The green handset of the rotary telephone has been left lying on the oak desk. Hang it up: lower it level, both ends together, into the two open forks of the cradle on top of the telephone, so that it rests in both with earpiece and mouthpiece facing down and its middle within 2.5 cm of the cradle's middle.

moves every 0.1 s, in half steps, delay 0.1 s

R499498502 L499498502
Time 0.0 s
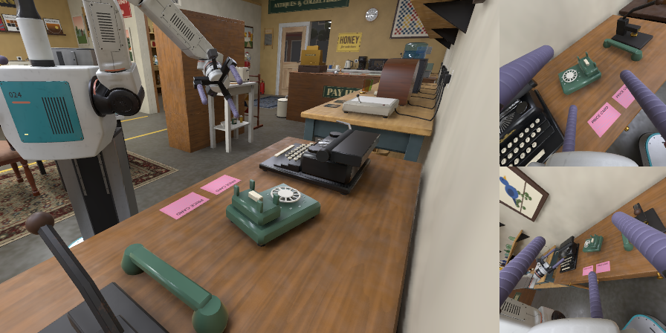C524 R380494373595520477476501403116e222483396 L484535434532540414406503466116e399449447

L502504494501502498500e508506486
L507514483500502494500e523514466
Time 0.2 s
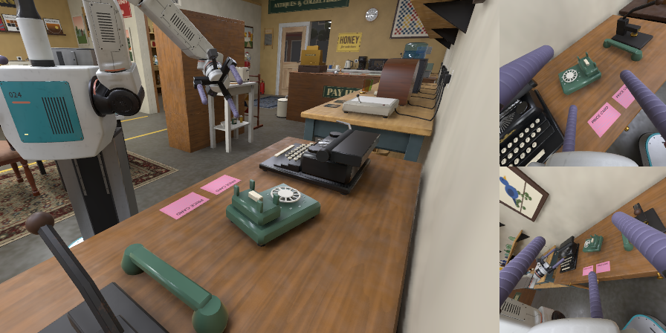C524 R380494373595520477476501403116e222483396 L484535434531540414406503467116e400450446

L518528466501504487500e537518459
L533542447502506484500e548522464
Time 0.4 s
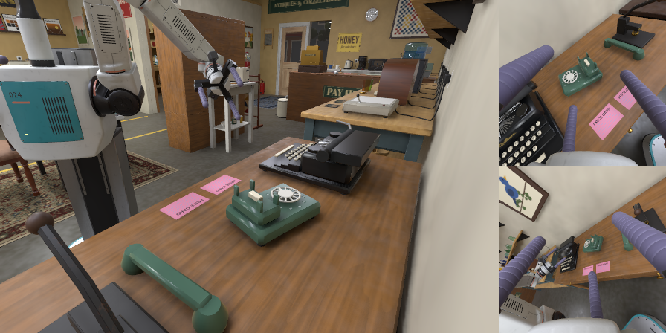C524 R380494373595520477476501403116e222483396 L485537432532539414406506468116e402451443

L545548434501502481500e548524462
R498498504 L552546426501494483500e537528457
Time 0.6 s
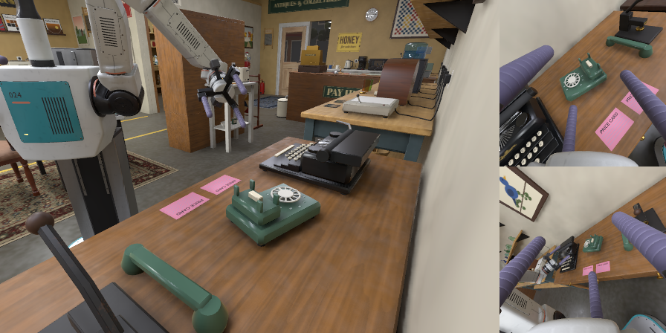C524 R380494372595520477476501403116e222483396 L489543424532538413405513470116e407453439

L551540419500488489500e518522462
L546532415497482497500e499520461
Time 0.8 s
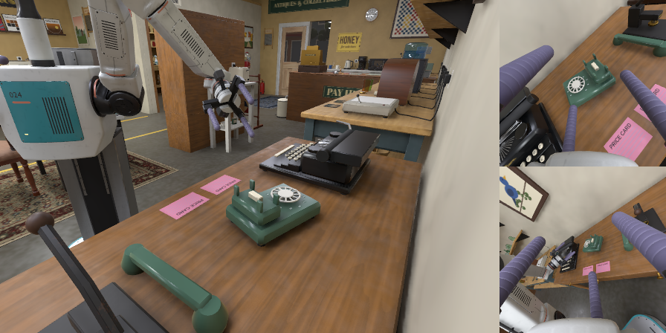C524 R380494372595520477476501403116e222483396 L497549413538536415408518466116e412457433

L538520410494476504500e479520452
L529512404494474510460e457522443
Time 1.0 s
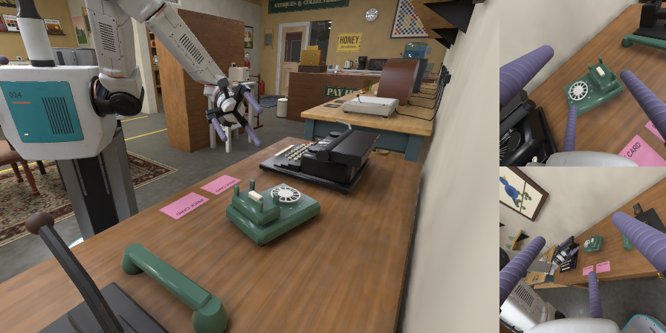C524 R380494373595520477476501403116e222483396 L501552403545535418411516458116e411459428

L517506403493472517500e439522444
L504502406493472523500e426520450
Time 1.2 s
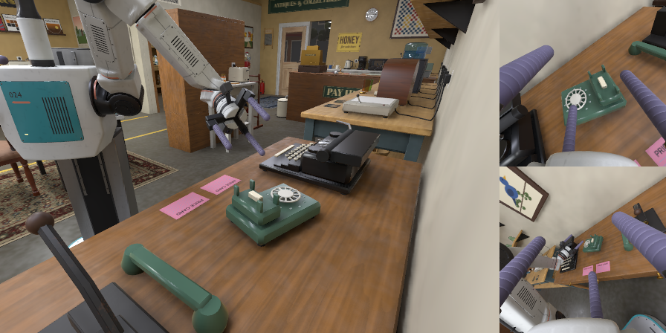C524 R380494372595520477476501403116e222483396 L504554391550536422414509449114e405461422

L492498410494472526500e417518459
L480496412494474526500e415516471
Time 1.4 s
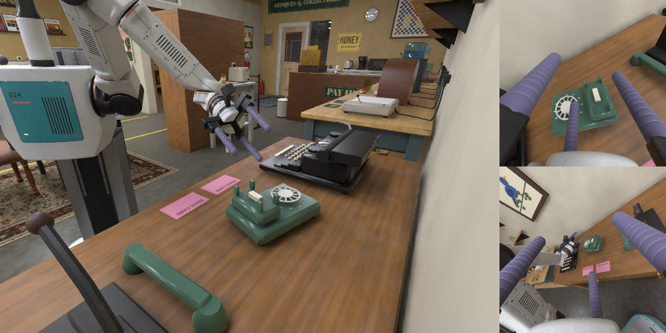C524 R380494372595520477476501403116e222483396 L504554384554538425418502443078e400462420

L467496413497476529500e416512482
L457498411500480530500e424506496
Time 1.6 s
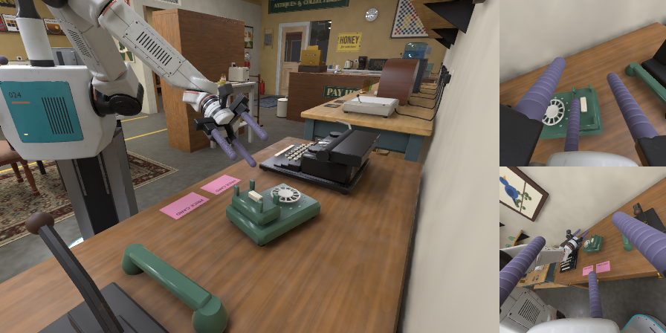C524 R380494372595520477476501403116e222483396 L500554371556545430426490434076e387464416

L450500418506484526500e450488520
L442506426510490522500e477474540
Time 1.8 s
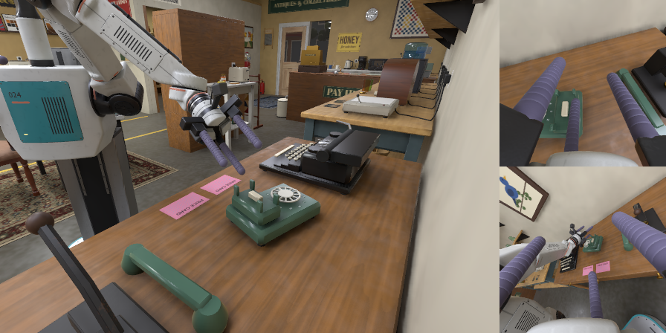C524 R380494372595520477476501403116e222483396 L496554364556550434430485430076e383464416

L441510434512496518500
L444516446517500511500
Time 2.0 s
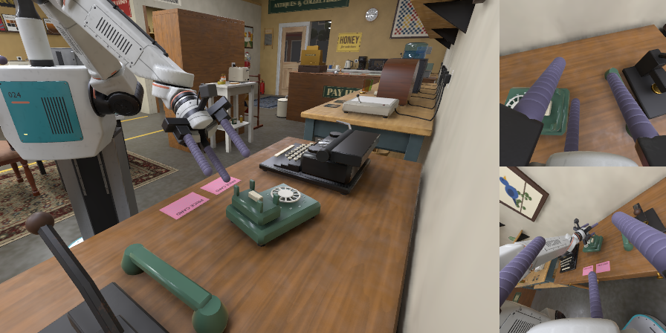C524 R380494372595520477476501403116e222483396 L489555355554557438434483427076e380461421

L448522452519504506500
L451526456520508504500e556474536
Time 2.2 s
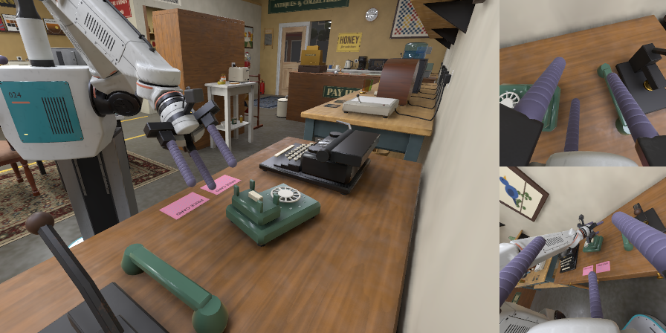C524 R380494373595520477476501403116e222483396 L483557350552563442434486426076e380459424

L455530462522510500500e585470546
L457532467523512497500e597480538
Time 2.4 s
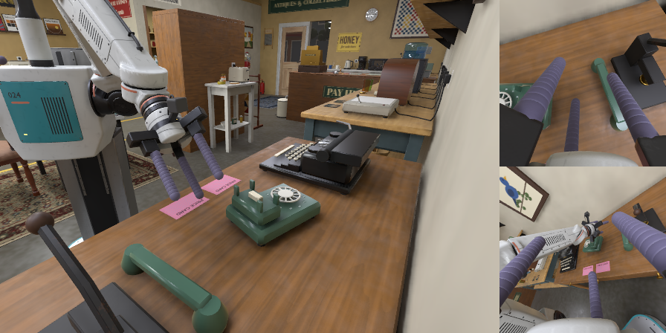C524 R380494372595520477476501403116e222483396 L476562343549569447431493428076e389455430

L457540469526514494500e587496515
L453548461531516489500e576512490
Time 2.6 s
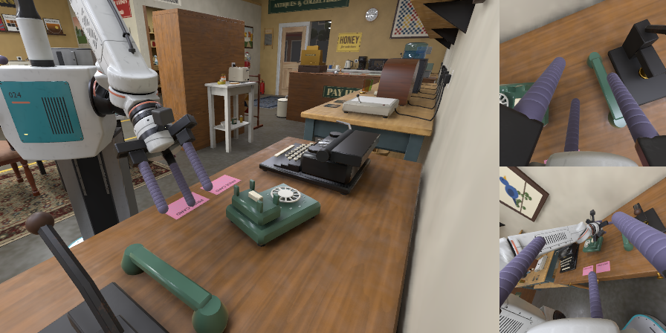C524 R380494373595520477476501403116e222483396 L471566340548572451428502431076e398455432

L462556467530516486500e536526461
L470560474528518486500e502534442
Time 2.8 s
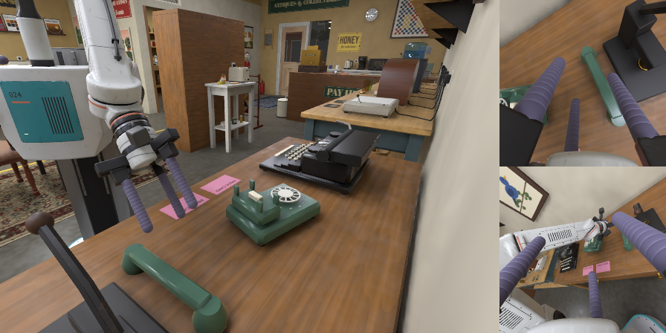C524 R380494372595520477476501403116e222483396 L467572336550575457424514437076e402457428

L476562479524518484500e489538437
L485560485520516484500e480542438
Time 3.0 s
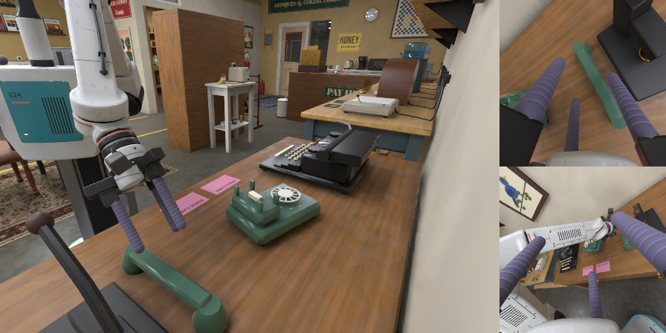C524 R380494372595520477476501403116e222483396 L464580333552576461421524444076e400461421

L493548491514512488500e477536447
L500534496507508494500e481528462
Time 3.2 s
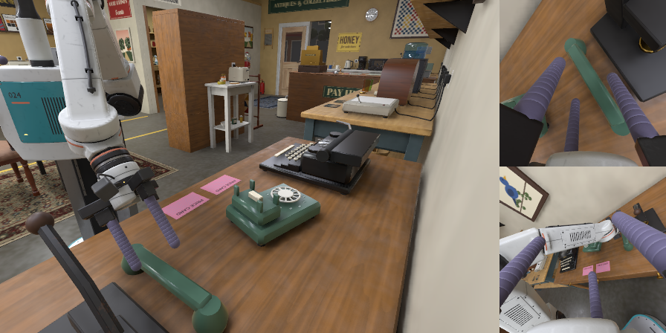C524 R380494372595520477476501403116e222483396 L464585332553576462420530448076e399463418

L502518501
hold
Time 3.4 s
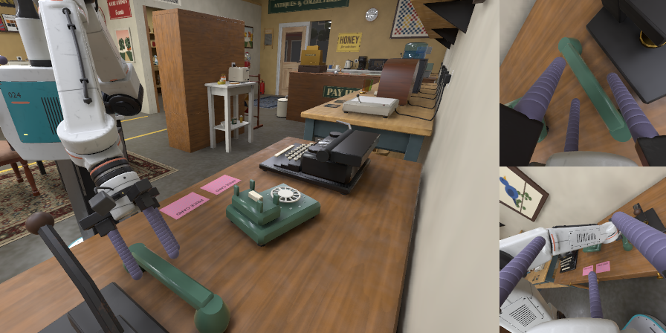C524 R380494372595520477476501403116e222483396 L464588332553576463419533451076e396466414

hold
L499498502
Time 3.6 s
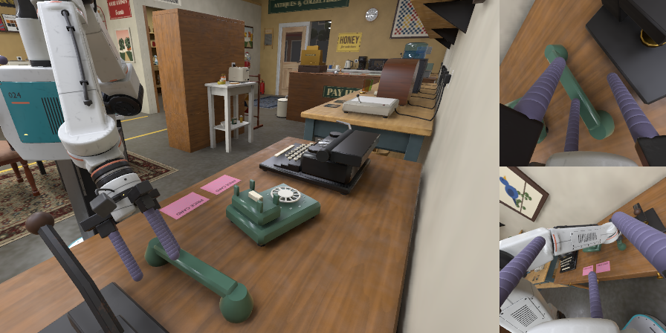C524 R380494373595520477476501403116e222483396 L464588332553576462419532451076e395467413

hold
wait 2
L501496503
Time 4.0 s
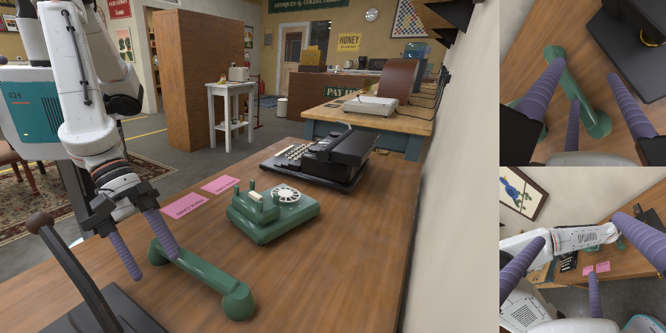C524 R380494372595520477476501403116e222483396 L464588332553576462419532451076e395467413

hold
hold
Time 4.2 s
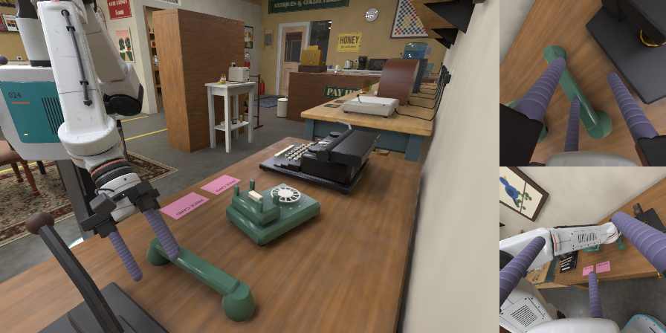C524 R380494372595520477476501403116e222483396 L464588332553576462419532451076e396467413

L511496509501498498500
L526494520
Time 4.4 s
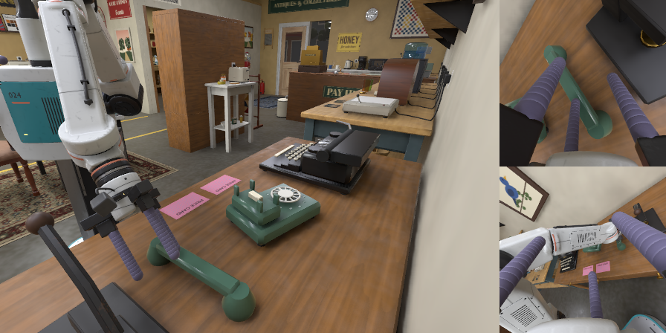C524 R380494372595520477476501403116e222483396 L464588332553576462419532451076e396467413

L540496528500498500500
L549498529500496500500
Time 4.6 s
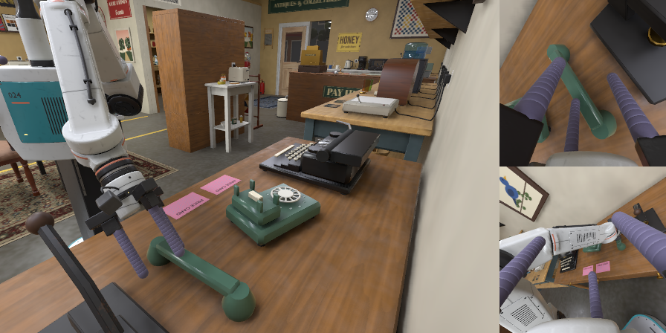C524 R380494372595520477476501403116e222483396 L468587334554575463420533450076e398466414

L543510522
L531524513e485528463
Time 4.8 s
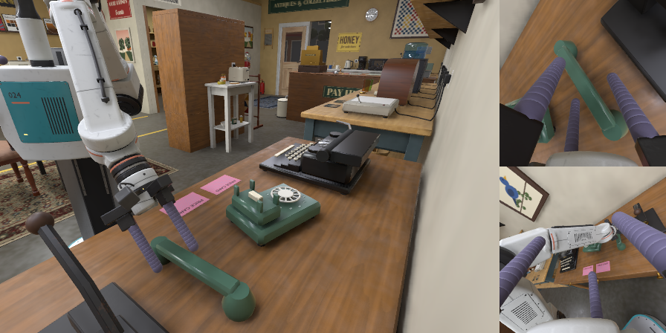C524 R380494373595520477476501403116e222483396 L474587337555576464421533449076e399467413

L518532503e469538455
L510528498
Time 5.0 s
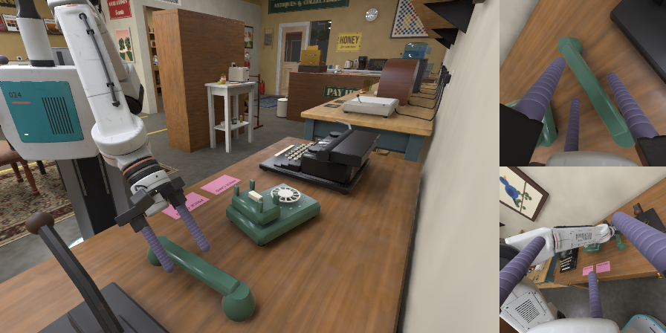C524 R380494373595520477476501403116e222483396 L477591338555576464421533449076e396471409

L505520498
L503510499e492518482
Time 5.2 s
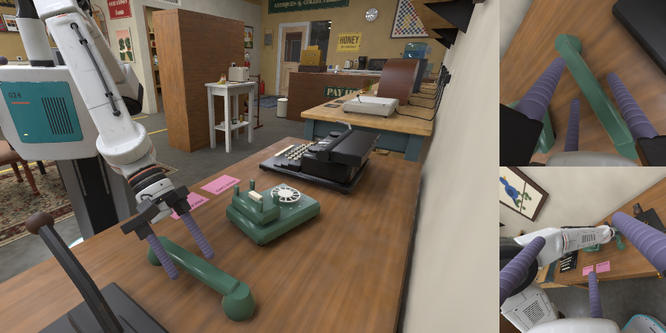C524 R380494372595520477476501403116e222483396 L477594337555576464421533449076e394473407

L501504503
hold
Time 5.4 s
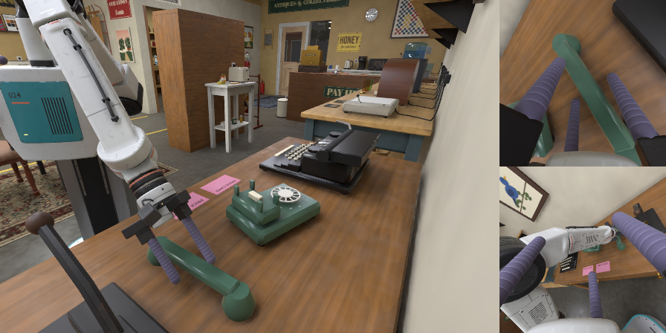C524 R380494372595520477476501403116e222483396 L478595337555576464421533449076e392475405

hold
L498500504500498500460
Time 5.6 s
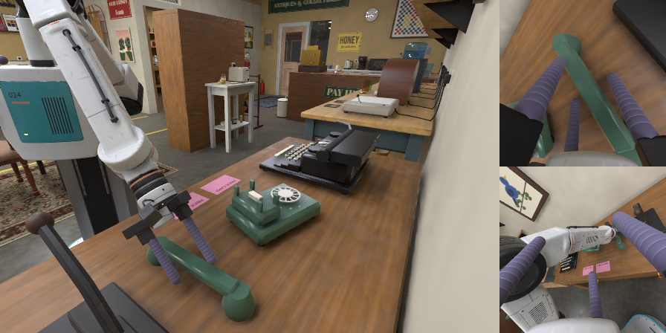C524 R380494373595520477476501403116e222483396 L478595337555576464421533449076e392475405

L498500504500498500460
L501500503500500500460
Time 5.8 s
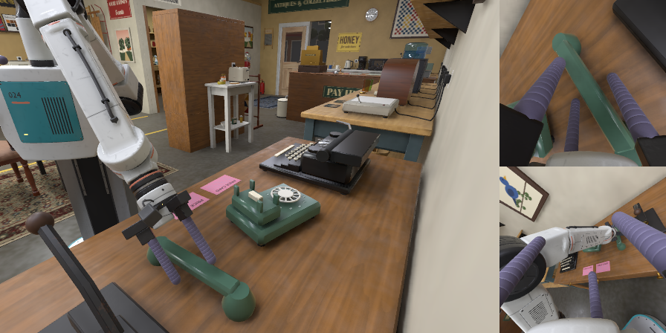C524 R380494372595520477476501403116e222483396 L478595337555576465421533448076e394474405

hold
L498498504498500499460
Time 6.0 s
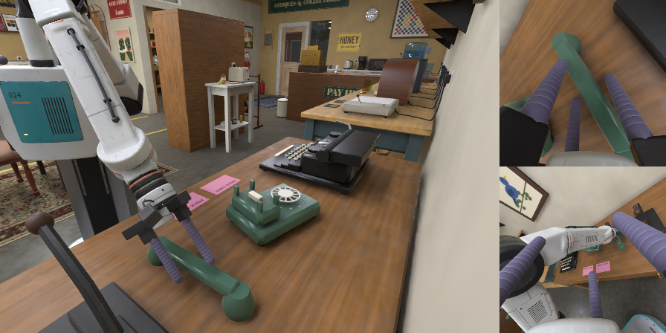C524 R380494373595520477476501403116e222483396 L478595337555576465421533448057e394474405

L498498504498500499490
L498498504500500500490
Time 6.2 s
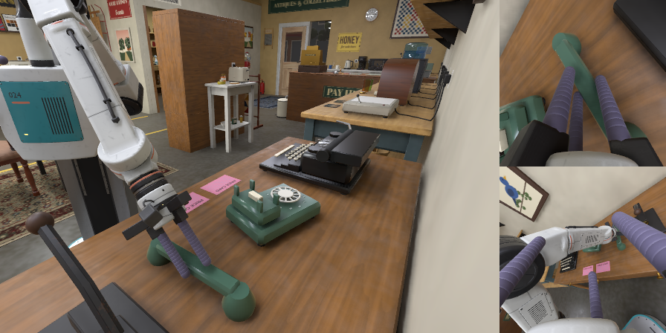C524 R380494373595520477476501403116e222483396 L478595337555576465421533448039e393475405

L501498503500500500490
L501498503
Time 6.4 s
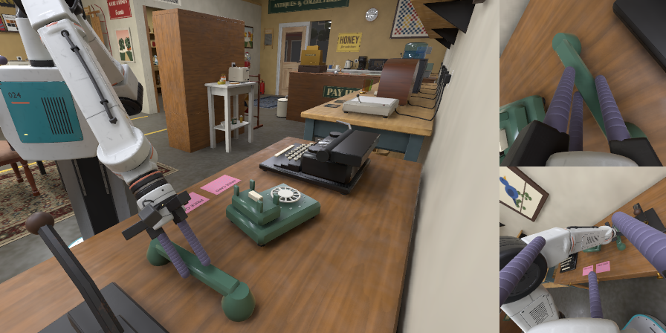C524 R380494372595520477476501403116e222483396 L478595337555576465421533448038e392475404

hold
hold
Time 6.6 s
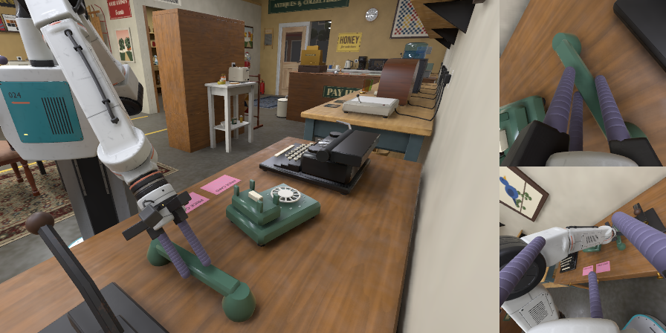C524 R380494372595520477476501403116e222483396 L478596337555576465421533448038e393475405

hold
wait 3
L506490507e494502498
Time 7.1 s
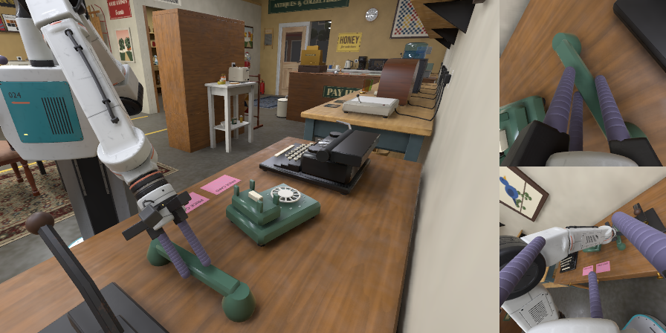C524 R380494372595520477476501403116e222483396 L478596337555576465421533448038e393475405

L515484511498500499500e465516485
L524474516498502499500e456522482
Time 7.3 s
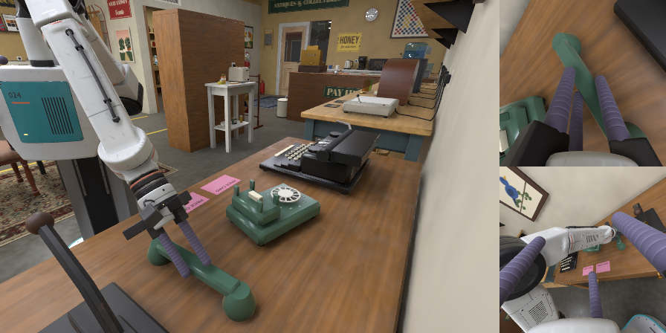C524 R380494372595520477476501403116e222483396 L479595337555576465421533448038e392475405

L542454524e484504498
L558438537500502500500
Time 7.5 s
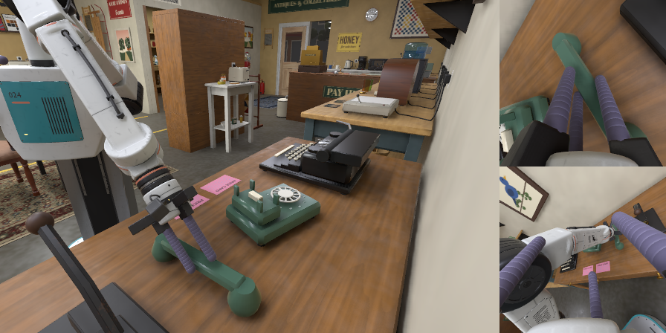C524 R380494372595520477476501403116e222483396 L481593338555575463421533449038e387477403

L561430545500506500500
L554428548500512500500
